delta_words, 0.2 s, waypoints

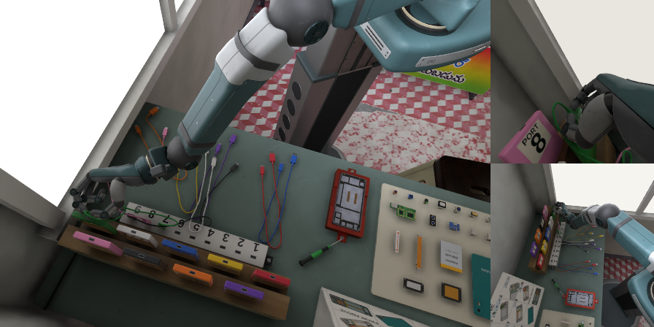R -276 630 185, -42 28 -87, -91 -10 41, 1, tips 17 34 106, 19 57 109, 6 45 63. Base. Camera 1599, 7 89 45, 100 -7 0

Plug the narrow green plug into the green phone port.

R up 1 away 1 close 1t501508496i502491495m500500500 B500500500
